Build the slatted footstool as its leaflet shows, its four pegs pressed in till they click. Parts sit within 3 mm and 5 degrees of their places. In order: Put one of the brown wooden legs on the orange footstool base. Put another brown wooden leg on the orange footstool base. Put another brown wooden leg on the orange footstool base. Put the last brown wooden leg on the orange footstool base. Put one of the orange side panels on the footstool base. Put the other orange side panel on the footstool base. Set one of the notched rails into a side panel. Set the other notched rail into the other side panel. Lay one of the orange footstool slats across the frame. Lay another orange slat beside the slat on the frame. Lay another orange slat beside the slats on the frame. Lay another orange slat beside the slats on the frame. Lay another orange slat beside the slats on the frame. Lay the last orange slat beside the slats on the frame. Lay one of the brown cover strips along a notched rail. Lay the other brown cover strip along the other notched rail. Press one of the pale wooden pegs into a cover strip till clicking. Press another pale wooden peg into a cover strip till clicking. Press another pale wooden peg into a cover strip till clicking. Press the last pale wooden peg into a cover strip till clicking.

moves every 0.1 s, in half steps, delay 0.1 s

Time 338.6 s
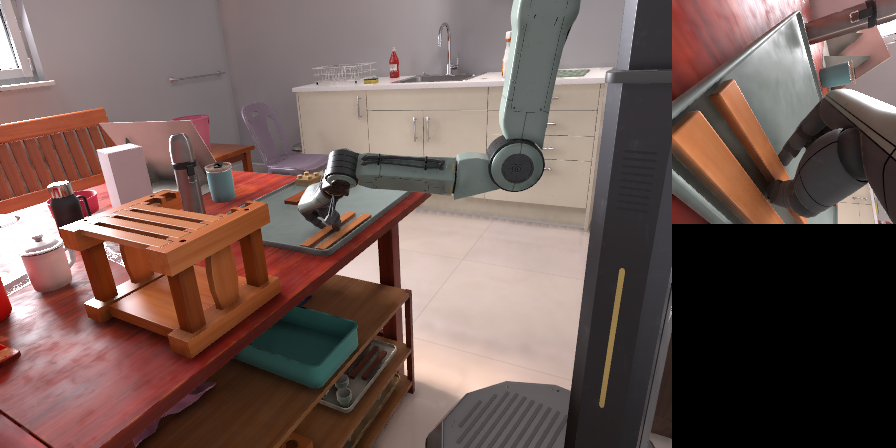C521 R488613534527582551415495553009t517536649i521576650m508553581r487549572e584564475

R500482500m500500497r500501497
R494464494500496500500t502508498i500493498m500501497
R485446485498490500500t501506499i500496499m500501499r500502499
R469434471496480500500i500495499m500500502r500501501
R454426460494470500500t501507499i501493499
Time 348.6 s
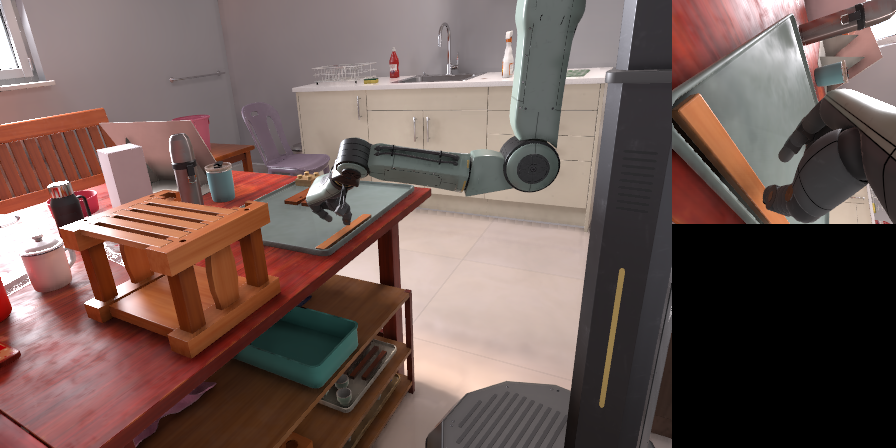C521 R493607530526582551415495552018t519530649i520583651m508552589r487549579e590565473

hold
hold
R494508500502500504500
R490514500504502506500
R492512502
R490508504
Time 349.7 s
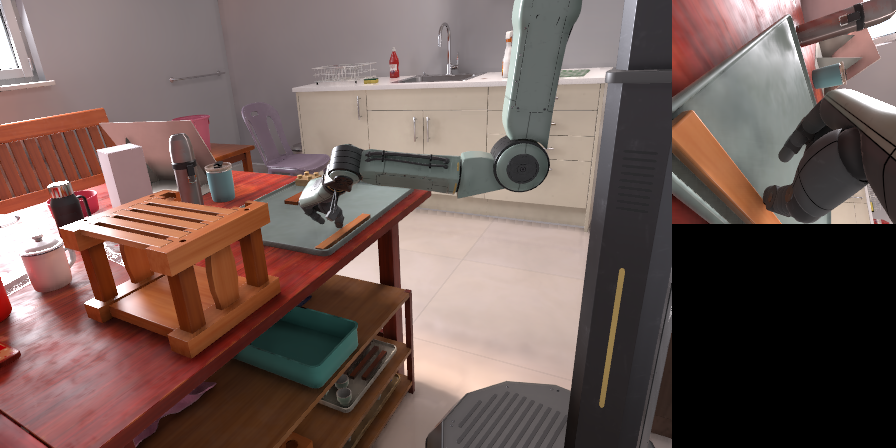C521 R488609533525581552415492553019t519530649i520583651m508552589r487549579e586564474

R520486489498500498500
R526490487498500496500
R522496489498500496500
R512498494
R504500498
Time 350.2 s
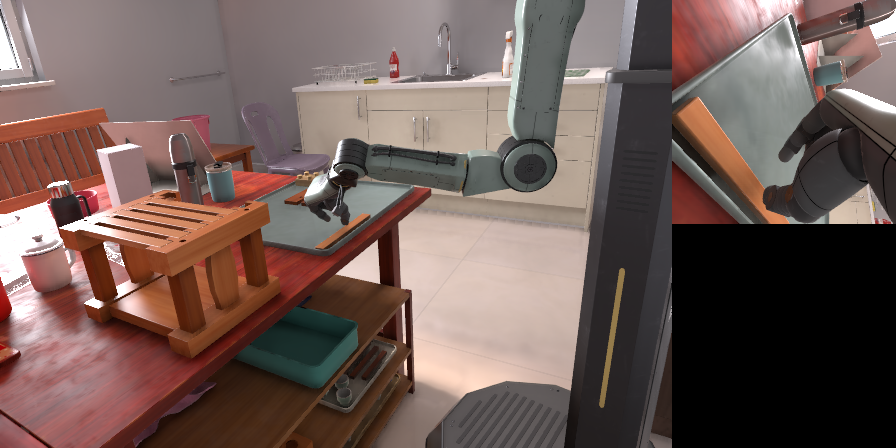C521 R493607531527582551415495553019t519530649i520583651m508552589r487549579e589565473

hold
hold
R498506502502498504500
R494514502504498506500
R492514502
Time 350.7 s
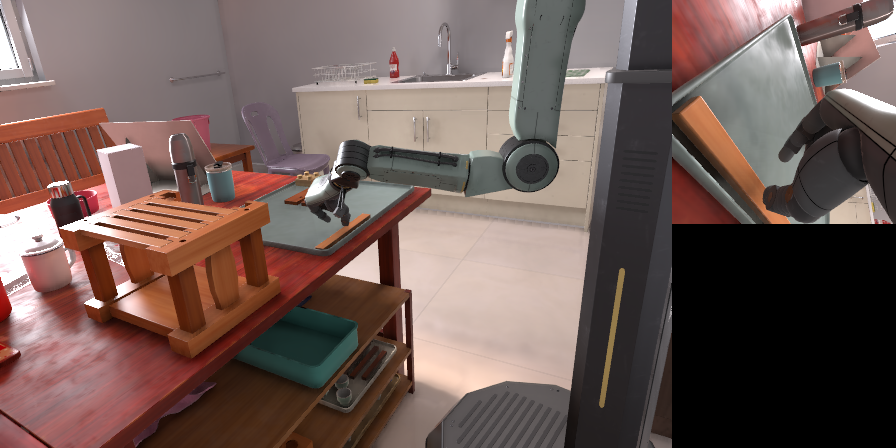C521 R492608531525582552415493552019t519530649i520583651m508552589r487549579e590565473

R490508504
R486504509
R484500511
R484498511
R488494508
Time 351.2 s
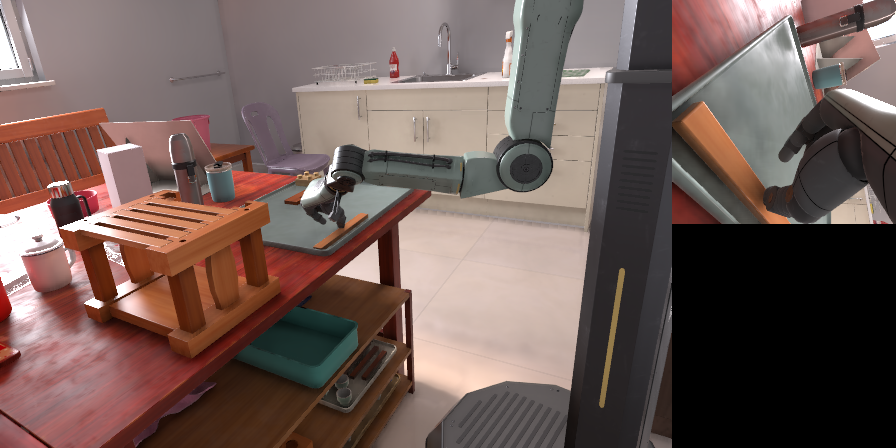C521 R488609533524581553415492552019t519529649i520583651m508552589r487549579e586564474

R504490498498500500500
R520486489498500498500
R526490487498500496500
R522496489498500496500
R512500494
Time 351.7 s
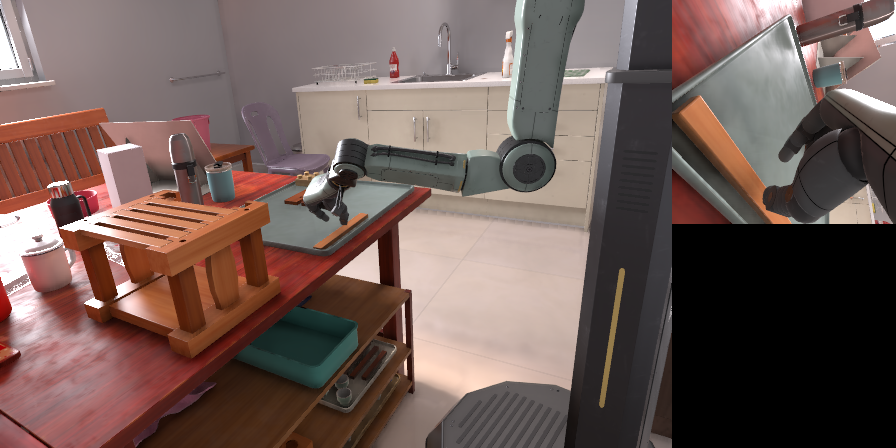C521 R492607531526582551415494552019t519529649i520583651m508552589r487549579e589565474

hold
hold
hold
R506508498
R512518496500498500500
R510518498
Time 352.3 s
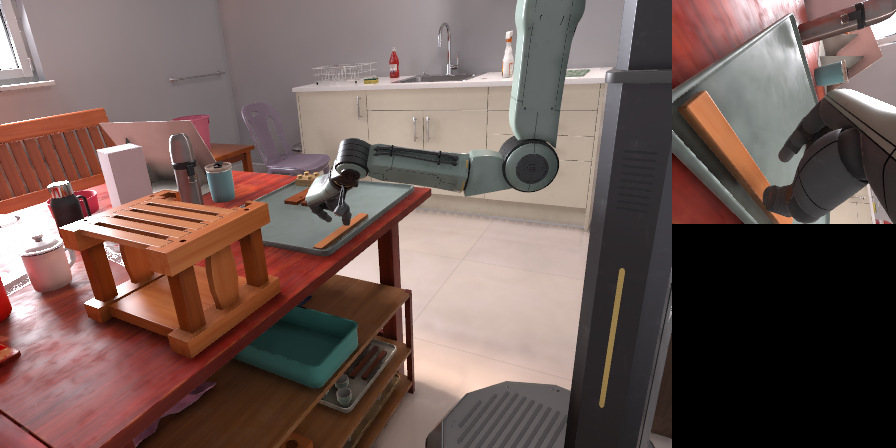C521 R493608531526582551415495552019t519529649i520583651m508552589r487549579e590565473

R502514500
R496512502
R494510504
R496510502
R498510500t500502500i500496500
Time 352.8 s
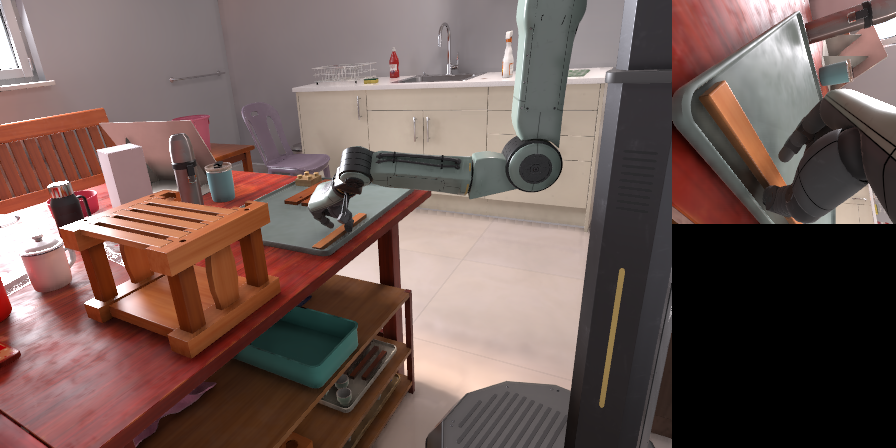C521 R494612531526582551414495552019t519529649i520583651m508552589r487549579e591565473

R502506498t500505500i500493500
R508504496
R506504498t502505500
Rt502502500i501496499
Rt502505499i501492498m500500499r500500499
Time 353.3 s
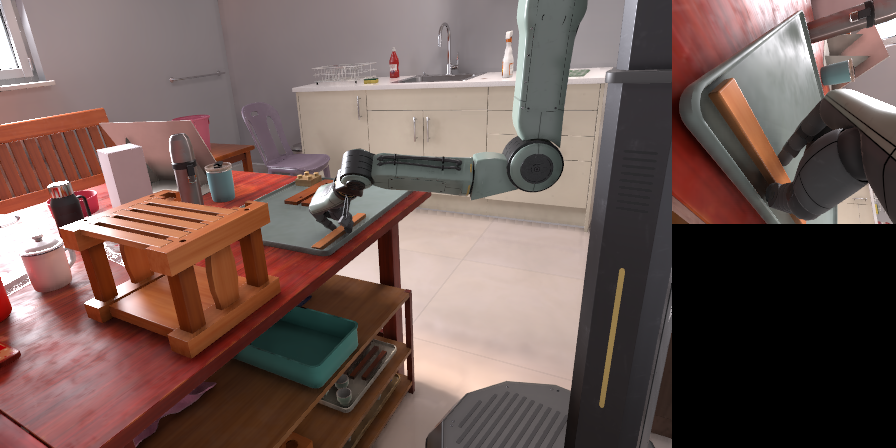C521 R495613530526582551414495552012t517533649i520577651m508552589r487549579e592565473

Rt503509498i502489497m500500496r500500496
Rt503510497
Rt503511497i502490497m500500496r500500496
Rm500500496r500500497
Rm500500496r500500497
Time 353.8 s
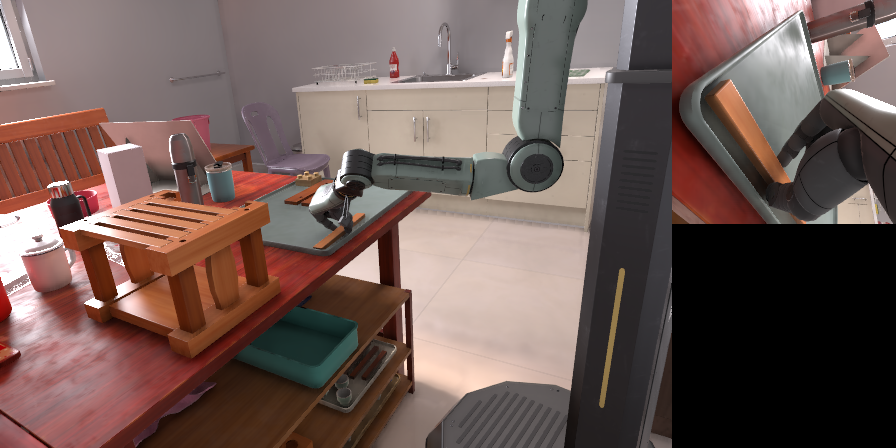C521 R495613530526582551414495552010t518534648i521574650m508552585r487549575e592565473

Rt503510498i501491498m500500496r500501497
R502502500
R502494500m500500496r500501497
R500482500
R494464496500496500500t501508499i500493498m500501497r500501497
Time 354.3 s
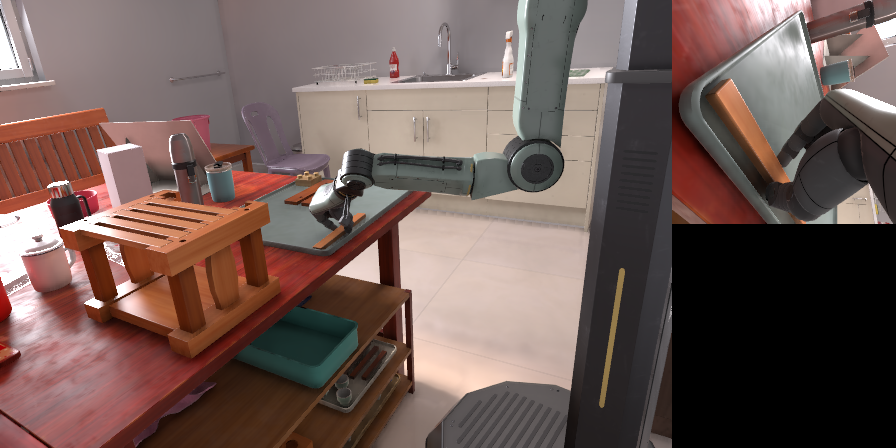C521 R495613530526582551414495551010t519534648i521574650m508552579r487550571e592565473

R488450488500492502500t500505499i500496499m500501499r500501499
R473436475500482504500m500501501r500500501
R459426461500470504500t501507498i501494498m500500502
R452424458500466504500t501508498i501493498m500500501
R452426458498466504500t500509498i501491498m500500499r500501499
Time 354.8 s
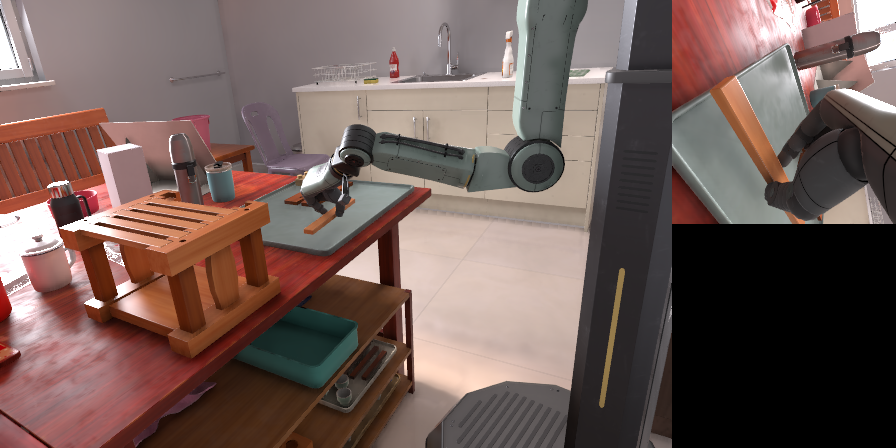C521 R488597525516582555408493538011t519534648i521575650m509553578r487550570e592565473

R452428458498466504500
R452432458500466506500t501510498i502489497r500501498
R452438458500466506500m500501499
R452442460498466506500
R452446460498466506500t501511497i501490497
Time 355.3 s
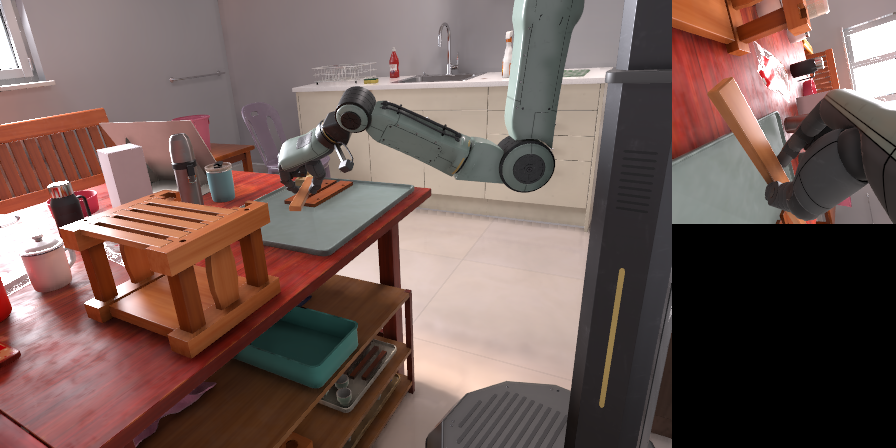C521 R474578513494582557401488507011t519534649i521574650m509554577r487552568e587564473

R452452460498466506500
R450456460498464506500
R452464460500464506500
R452470460500466506500
R450476460498466506500
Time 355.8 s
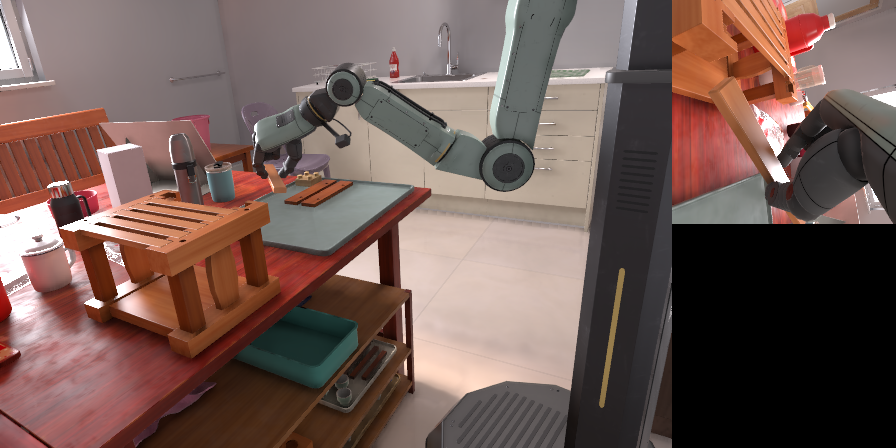C521 R460565501471581551405483473011t519534648i521574650m509554576r487552568e578564475

R451484462498466504500
R451488462498466504500
R453492462498464506500
R453496462498464506500
R451500462498466506500
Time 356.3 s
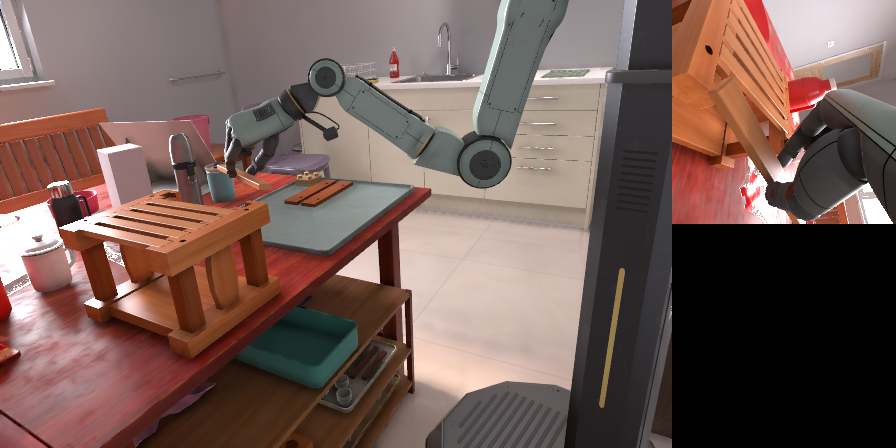C521 R446560489453580538420479444011t519534648i521574650m509554576r487552568e568561477

R451506462498466506500
R451510464498466504500
R453508466498468504500
R465506473498474504500
R477506483498482504500
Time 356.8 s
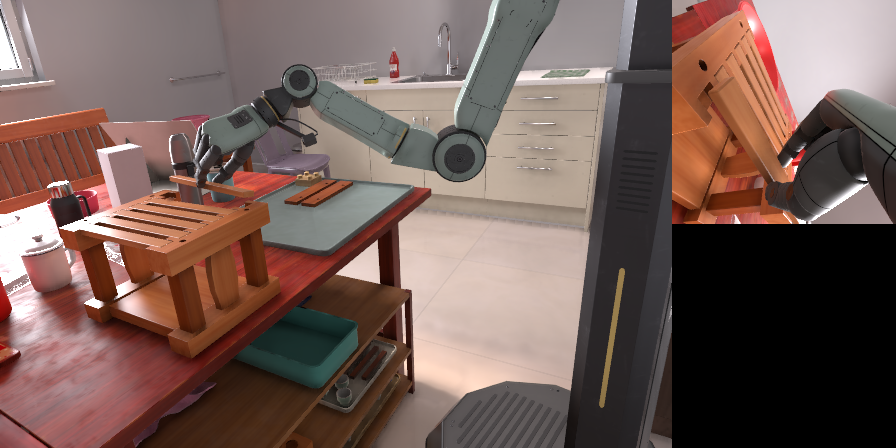C521 R431561477440577520443476422011t519534648i521574650m509554576r487552568e557558479

R490504492
Rt500507498i501493498
Rt500504499i501496499m500499501r500500501
Rt500505499m500499503r500499502
Rr500499503
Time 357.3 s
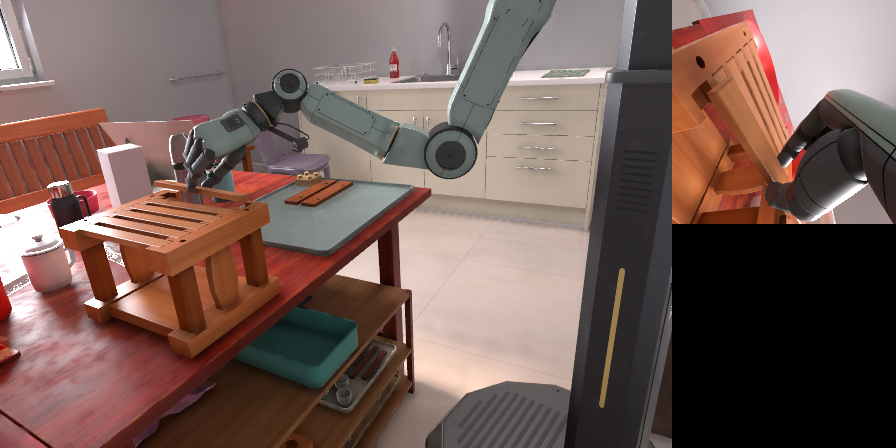C521 R428562475437576514450474417012t518534648i521574650m509554576r487552568e554557480

Rm500500503
R502502500
R502506500
R502510502
R500512502
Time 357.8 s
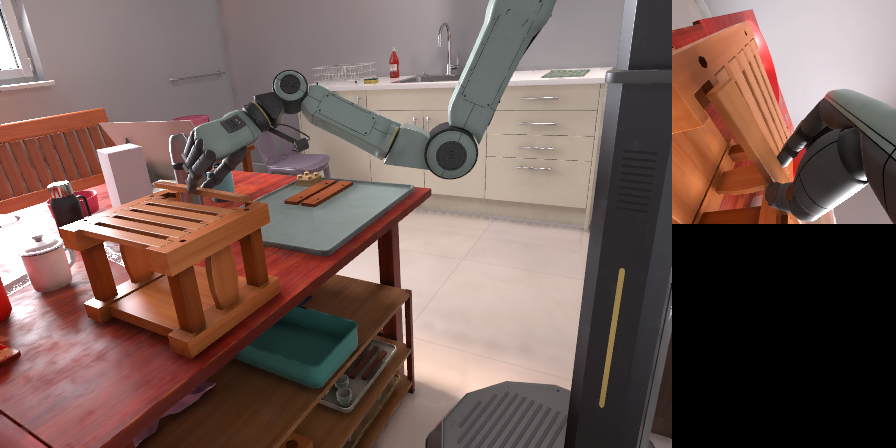C521 R428563475437576514450474418011t518534648i521575650m509553580r487551571e555557480

R502508500
R506504496
R506502496498500498500
R502504498498500496500
R500506500498500494500
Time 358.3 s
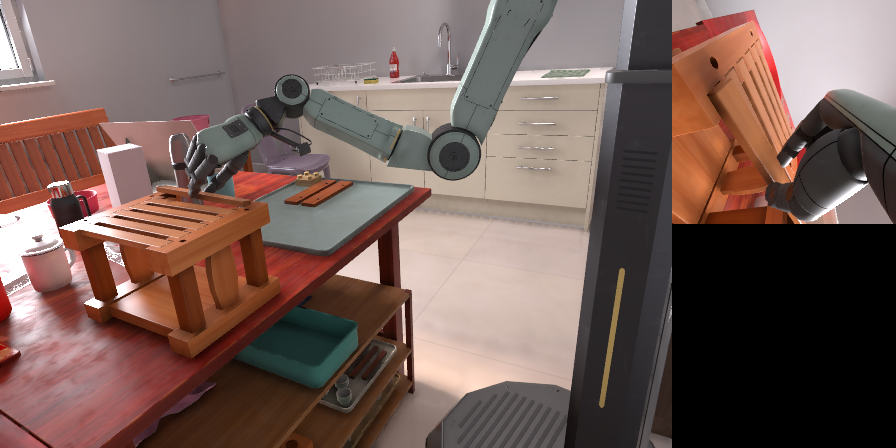C521 R429564474437577514450474418011t518534648i521575650m509553580r487551571e556557480

R500506500496500494500
R500502502
R502500504
R504500506500498498500
R502500506502498498500
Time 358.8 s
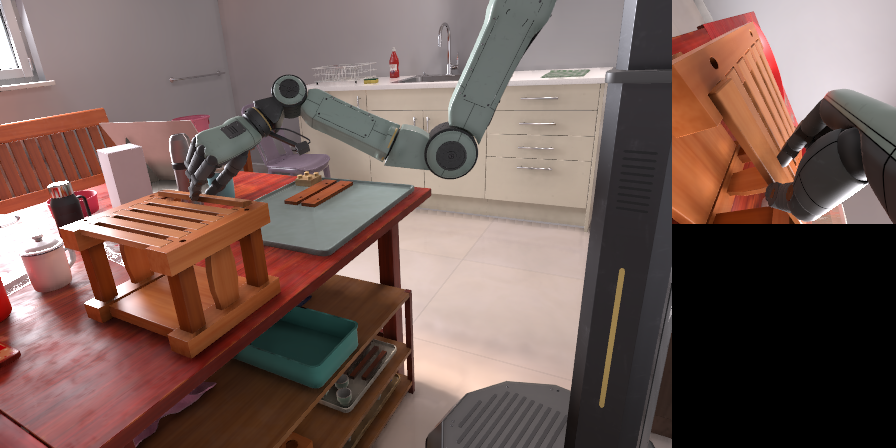C521 R429566475440579512449474418011t518534648i521575650m509553580r487551571e554557481

R500500502506500496500
R500502498512500494500
R498502498512500494500
R498504498508500496500
R498504498504500498500
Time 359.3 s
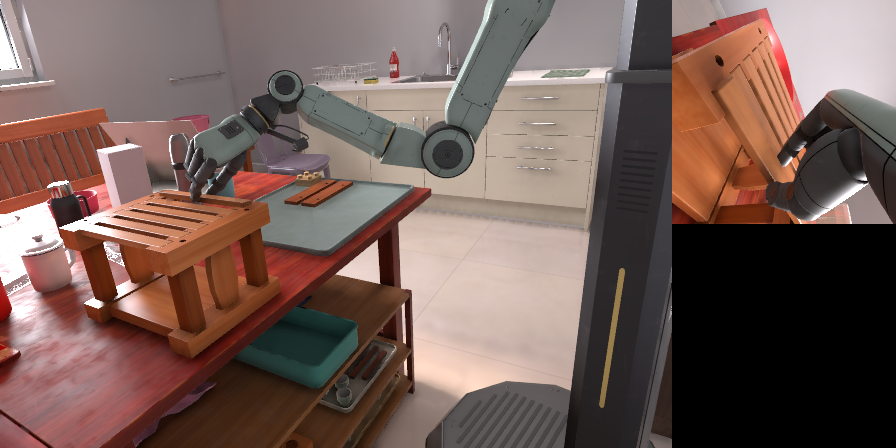C521 R429566475443581517448482416011t518535648i521576651m509554580r487551571e552556480

R500502500502500498500
R500500500
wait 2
Rt500502500i500497500
Rt500499500i500499500
Ri500501500
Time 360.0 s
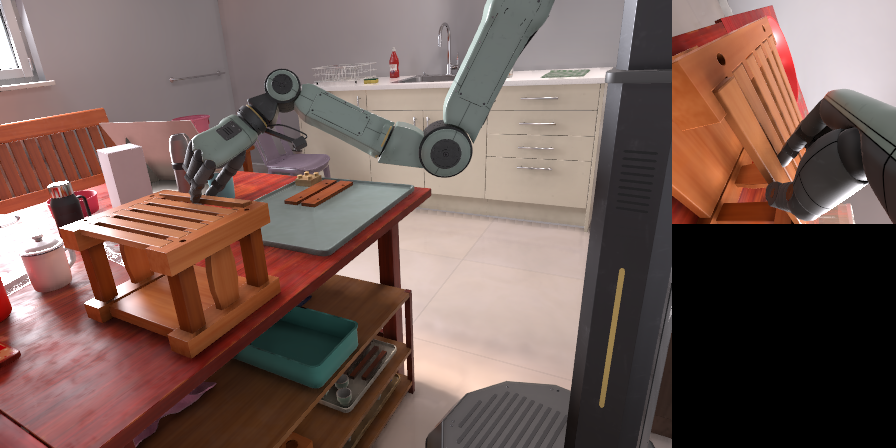C521 R429567475445581519448484416011t518534648i521575651m509554580r487551571e551556480

R500500500
Rt500499500i500502500
R500498500i500502500
Rt500497500i499505500
R500498500i499505500
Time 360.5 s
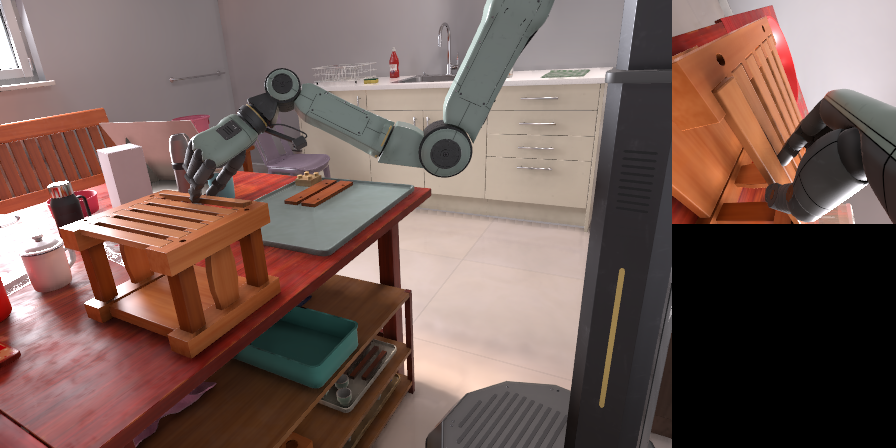C521 R429567475445581519448484416014t518532648i521577650m509554580r487551571e551556480

Rt500499500i499505500
R500498500t500501500i499505500
R500498500i500504500
Rm500500502r500499502
Rt501500500i500499500r500498505
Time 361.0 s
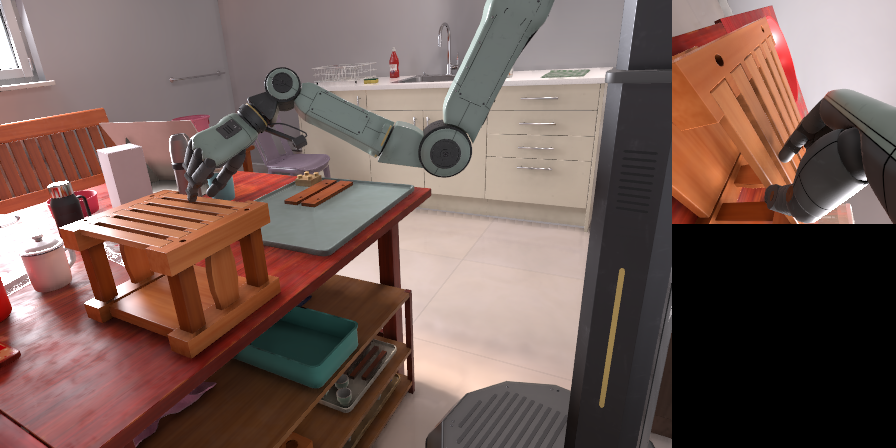C521 R429566475445581519448484416018t518532648i520583650m509553581r487550571e551555480

Rm499499506r500499506
R500496500m499500503r500499506
R500486500m500500503
R500472500m500500503
R500456500m500500503r500500501
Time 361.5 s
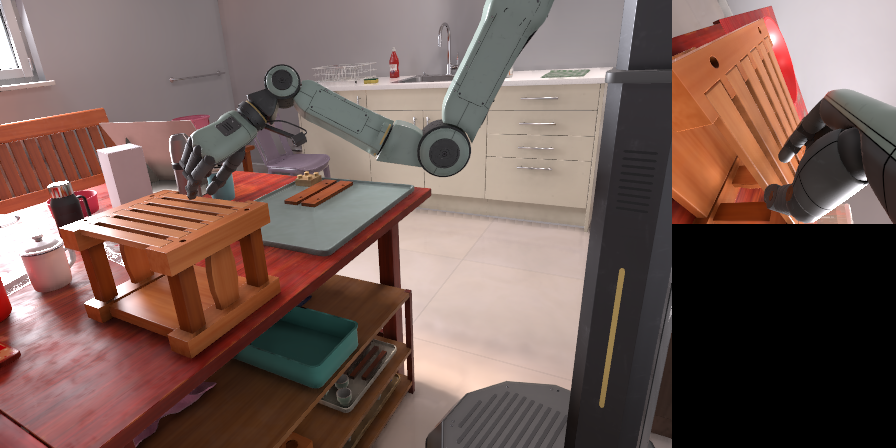C521 R429564475445581519448484416017t519532648i520582650m508553585r487548579e551555480

R500446500m500500503
R500452500m500500502
R500468500
R500486500
hold
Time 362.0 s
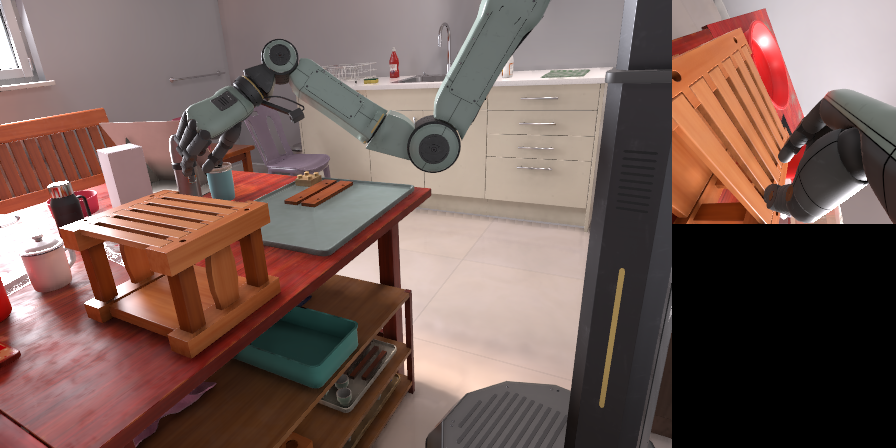C521 R429553475445581519448484416017t519531648i520582650m508552589r487548579e546553481

R500500500
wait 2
Rt500495501i499506501
Rt500482503i498520502
Rt500467501i499532500
Rt501464498i501531498
Rt501473496i501523496
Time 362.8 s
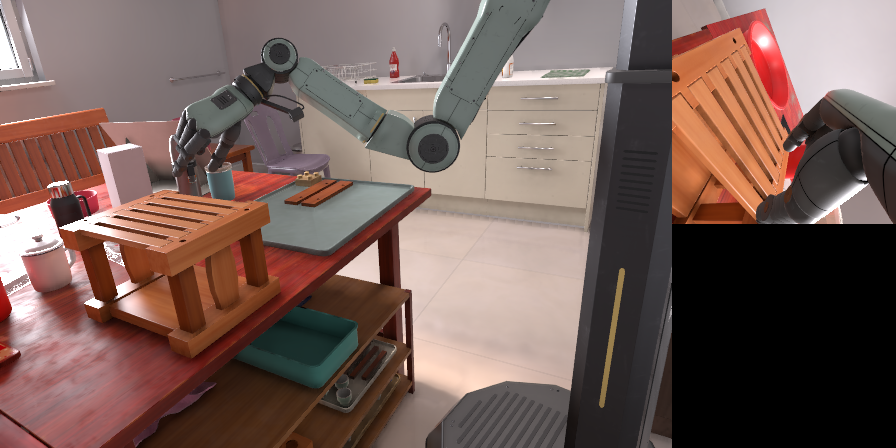C521 R429553475445581519448484416055t519507651i519608652m508553589r487548579e546553481

hold
Rt500495499
hold
hold
hold
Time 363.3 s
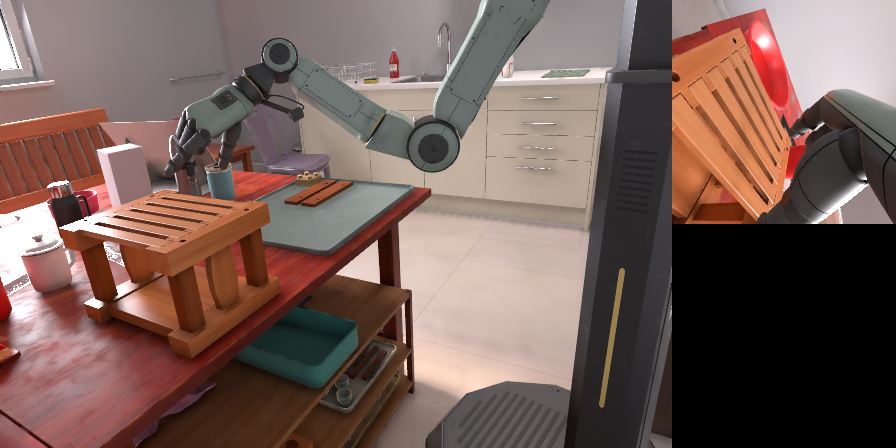C521 R429553475445581519448484416083t519487647i520625648m508553589r487548579e546553481

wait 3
R509506518498506500500t500502501i500492502
R517516539496514498500t500505501i500488502
R528526563492520496500t500508501i500487501
R535532581490524494500t500510501i500489500
R539536587488526494500t500509501i500490500
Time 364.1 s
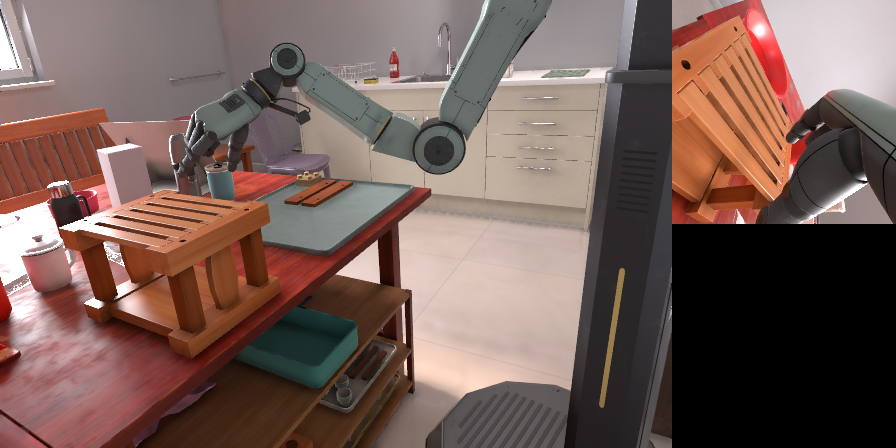C521 R433556483448583521440482422072t519491648i520613650m508553589r487548579e550555482

R539538587490528494500t500506500i500490496
R539538587490528492500t500504498i500489490
R537536587490528494500t500503498i500494492
R537536587490528494500t500506500i501496492
R539536587490526492500t500508500i501496492
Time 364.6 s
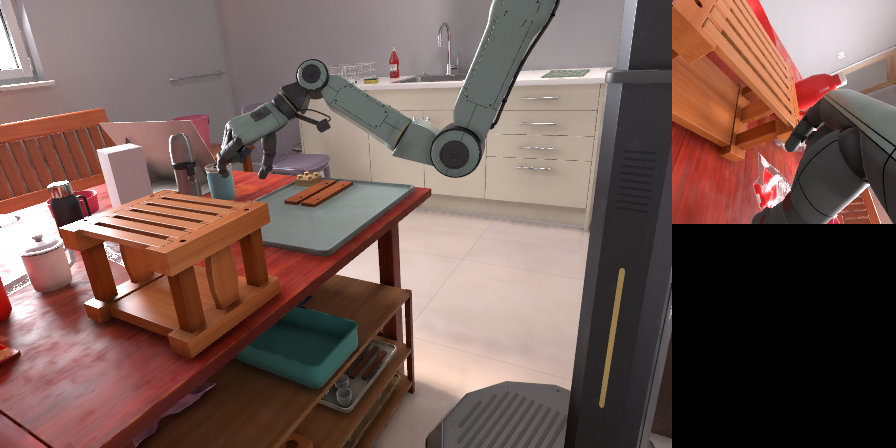C521 R444567508458588523421478442052t520503649i520596642m508553589r487548579e560558486

R539538587490526492500t500509495
R539538587490528494500t501511488
R537536589492528494500t500506491
R539536587492528492500t500504492
R539536587490528494500t500503496
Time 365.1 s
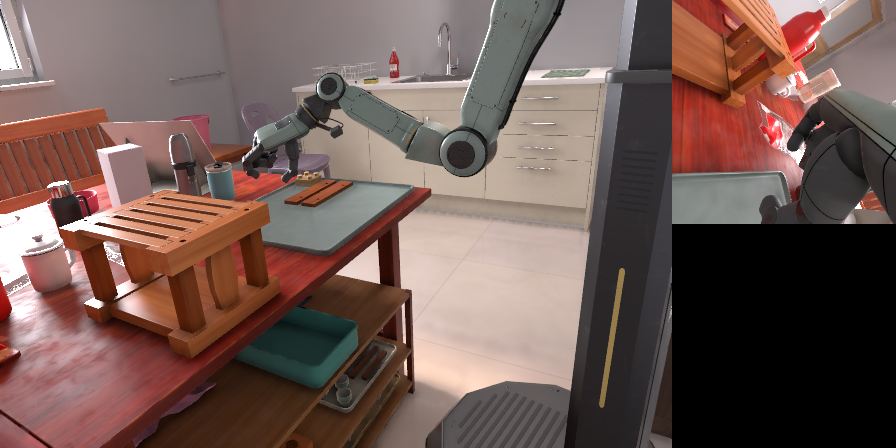C521 R455577533470593523408478467036t520517639i521592634m508553589r487548579e566560490

R537536589490528494500t500503500i501497499m500500499r500500499
R537536589490528492500t500500499i500501500m500500501r500500501
R539536587490526492500t500500499i500499500r500500501
R539536589492526494500t500503498i500498499m500500499r500500499
R539536589492528494500t501501497i500501500m499500500r500500499
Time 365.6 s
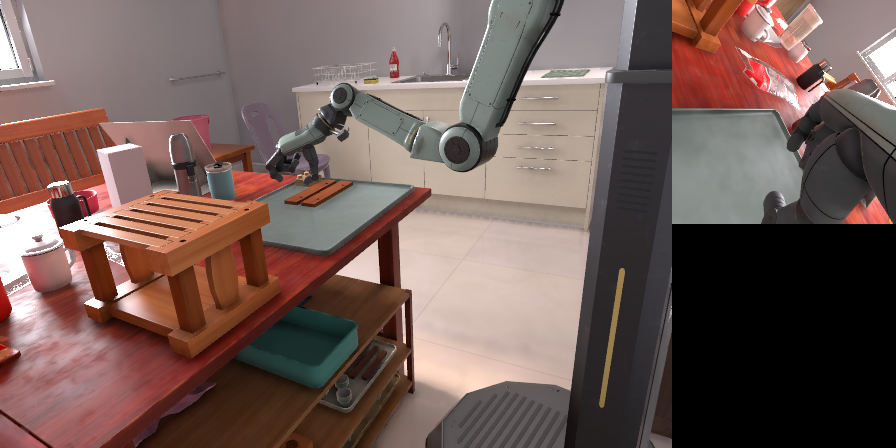C521 R467588557482597518402482495033t520520636i521591633m508553590r487548580e567559497

R539536589490528494500t501500497m499500500r500500501
R537536589490528494500m500500501r500500501
R537536589490528492500
R539536587490526492500
R539536589492526494500
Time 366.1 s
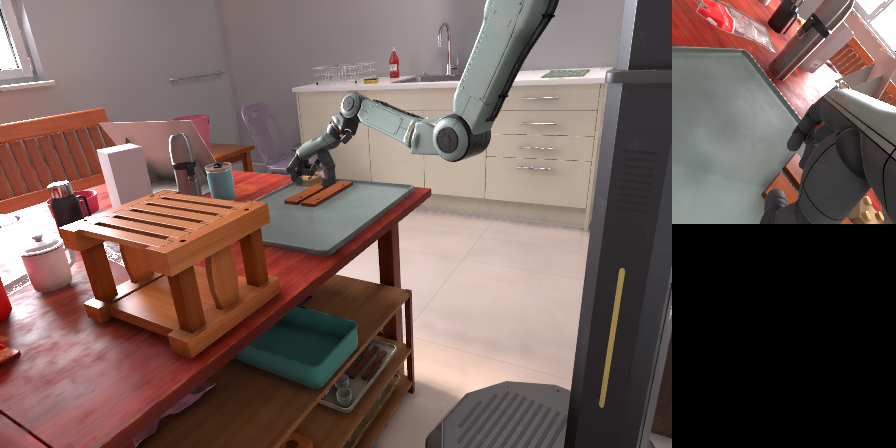C521 R478599582491599511403489523033t521521632i521592633m508553590r487548580e566555507

R539536589492528494500
R537534587492528494500
R535532583492526494500
R528526565494520494500
R520516541496512496500
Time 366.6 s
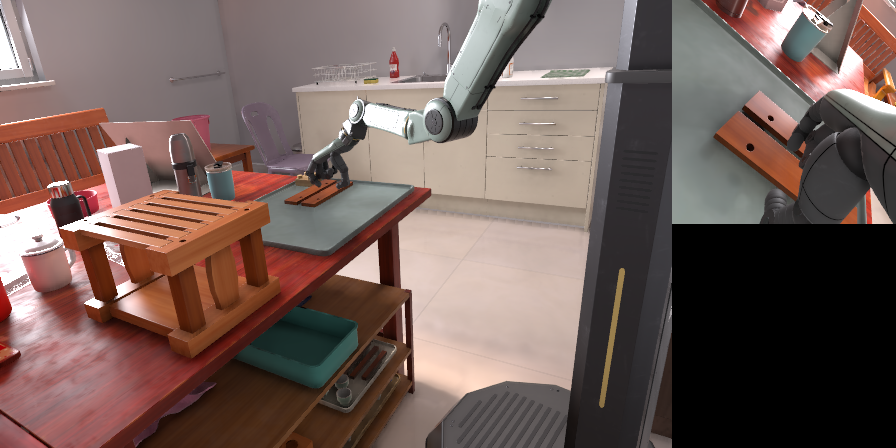C521 R489609606498600502412498547033t521520632i521592633m508553590r487548580e563547522

R507506518
R500500504502502500500
hold
hold
R486504509
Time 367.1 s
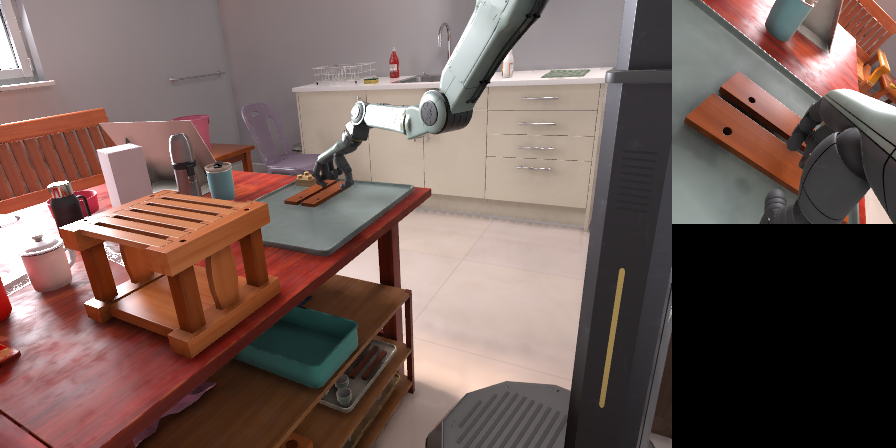C521 R491611612500600500415500553033t521520632i521592633m508553590r487548580e562544526

R475510515
R476512513
R488514504
R498512498
R506508496
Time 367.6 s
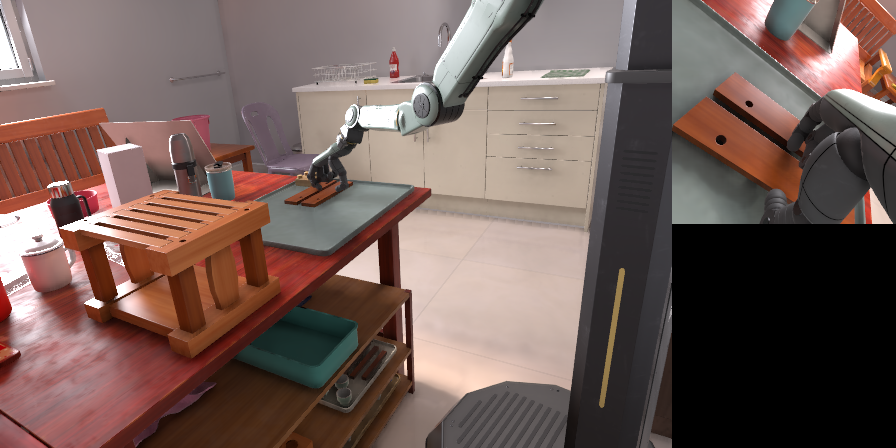C521 R487614614500600500415500552033t521520632i521592633m508553590r487548580e559540530

R510508494
R512506494
R512506494
R512508494
R510506494i500499500
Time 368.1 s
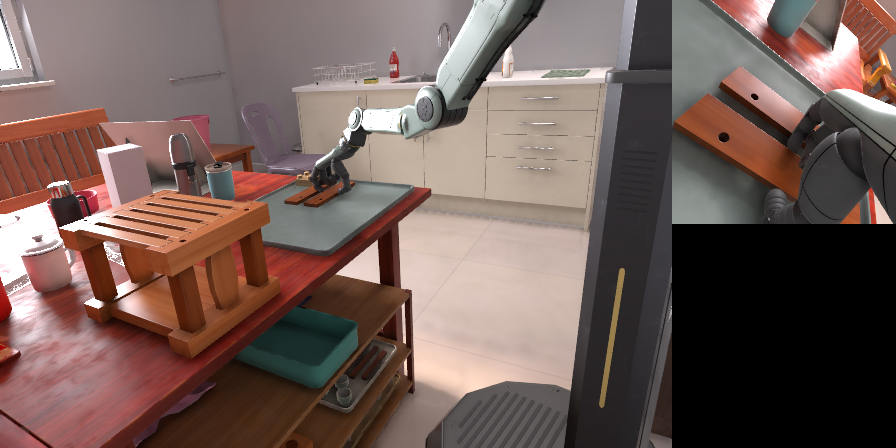C521 R490616612500600500415500553033t521520632i521592633m508553590r487548580e561543528

R506506496t501502496i501498497
R502506498t501505496i501495497
R500506500i501495498
Rt500500501i500499500
Rt499501502i500497500m500500498r500500498
